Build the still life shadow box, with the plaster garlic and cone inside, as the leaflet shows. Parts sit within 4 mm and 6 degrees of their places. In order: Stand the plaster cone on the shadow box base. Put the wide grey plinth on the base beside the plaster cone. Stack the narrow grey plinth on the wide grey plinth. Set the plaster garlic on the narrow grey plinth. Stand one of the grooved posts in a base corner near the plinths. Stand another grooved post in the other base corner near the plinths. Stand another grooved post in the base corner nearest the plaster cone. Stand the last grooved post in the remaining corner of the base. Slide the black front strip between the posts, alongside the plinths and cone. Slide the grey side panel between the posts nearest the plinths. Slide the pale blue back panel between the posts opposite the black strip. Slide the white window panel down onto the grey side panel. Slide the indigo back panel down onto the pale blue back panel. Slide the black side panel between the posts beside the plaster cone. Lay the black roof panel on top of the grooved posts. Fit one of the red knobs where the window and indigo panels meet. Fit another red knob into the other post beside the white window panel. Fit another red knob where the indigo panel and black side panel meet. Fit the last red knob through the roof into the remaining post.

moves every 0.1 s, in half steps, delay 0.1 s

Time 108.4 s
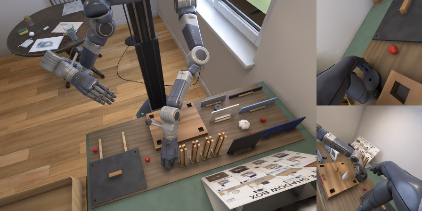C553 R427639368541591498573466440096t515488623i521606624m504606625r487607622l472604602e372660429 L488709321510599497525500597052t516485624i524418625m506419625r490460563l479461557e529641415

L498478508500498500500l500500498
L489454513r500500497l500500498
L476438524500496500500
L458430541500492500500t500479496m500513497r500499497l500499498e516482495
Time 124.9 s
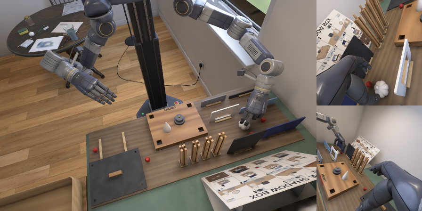C553 R427638368541591498573466440096t515488623i521606624m504606625r487607622l472604602e372660429 L584688360499600500547500588068t515495624i524412625m506412625r490460566l478461560e586635458

L503526503499502497500
hold
hold
L499498502
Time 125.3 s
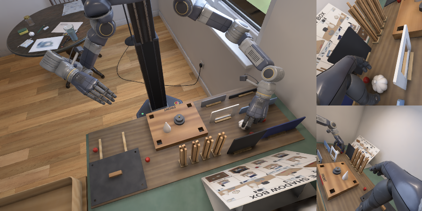C553 R427638368541591498573466440096t515488623i521606624m504606625r487607622l472604602e372660429 L586695360500600500549500587068t515495624i524412625m506412625r490460566l478461560e584638456

L499504502
L499526502
L497548501
L497554503
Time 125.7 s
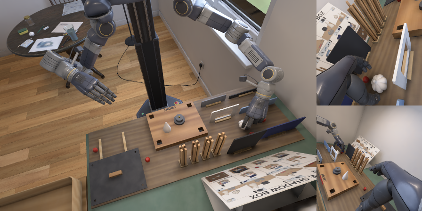C553 R427638368541591498573466440096t515488623i521606624m504606625r487607622l472604602e372660429 L586698360500600500549500587068t515495624i524412625m506412625r490460566l478461560e583639456

L499546502501500498500
L499526504
hold
hold
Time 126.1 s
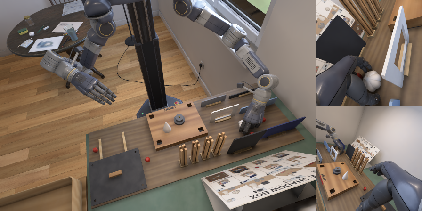C553 R427638368541591498573466440096t515488623i521606624m504606625r487607622l472604602e372660429 L586707360501600501549499587068t515495624i524412625m506412625r490460566l478461560e580643454

L499498502
Lt500495500i500505500m500504500
Lt500487500i500512500m500512500
Lt500487500i500512500m500512500
Lt500493500i500507500m500508500
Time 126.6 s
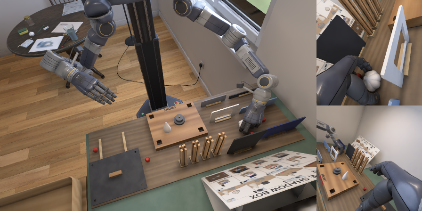C553 R427638368541591498573466440096t515488623i521606624m504606625r487607622l472604602e372660429 L586707360501600500549499587059t515491624i524416625m506416625r490460566l478461560e580643454

Lt500495500i499501500m500500499r500500499l500500499
Lt501487499i499505500m500503499r500500497l501500497
Lt501480497i499508499m500507498
Li499509499r500500497
Lt501480496i499513498m500511498r500500497l501499497
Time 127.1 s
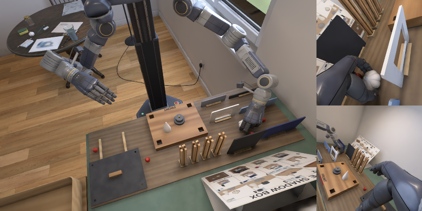C553 R427638368541591498573466440096t515488623i521606624m504606625r487607622l472604602e372660429 L586707360501600500549499587048t515484625i524421626m506421625r490460564l479461557e580643454

L499494502
L497486501r500500497
L497464501i499512498r500500497l500500498e512480502
L495440503
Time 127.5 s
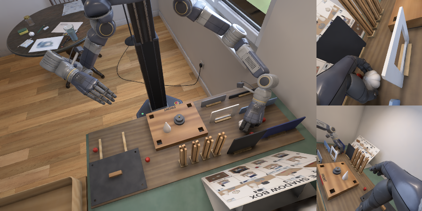C553 R427638368541591498573466440096t515488623i521606624m504606625r487607622l472604602e372660429 L586706360501600500549499587047t515484624i524422626m506422625r490460561l479460555e581643455

L480420504r500499497l500500498
L458412508
L438418510500494500500e521472521
L421430511499486502500t502479496r499499499l500499499e519474521
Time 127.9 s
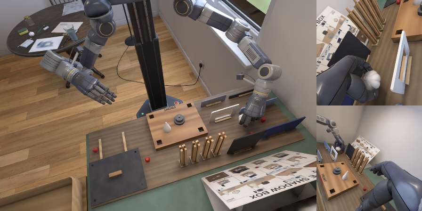C553 R427638368541591498573466440096t515488623i521606624m504606625r487607622l472604602e372660429 L581691360501600500549499587047t515484624i524422625m507422625r490459557l479460552e585637458

L408446511499480502500e513480512
L400458510500478500500e508484502
L398466512500478500500r500498499l500499499e503486490
L393474512499478502500e498488480
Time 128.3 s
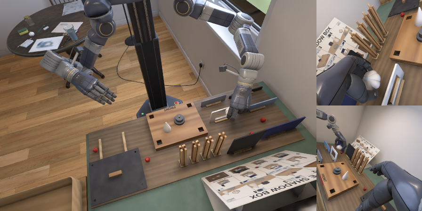C553 R427638368541591498573466440096t515488623i521606624m504606625r487607622l472604602e372660429 L562678363501600500537500593047t515484624i524422625m507422625r490459557l478459552e588632462

L393480512501476503500e493492468
L393484512501476503500e486500458
L393486512499478502500e479502447
L393490512500478500500e470502436
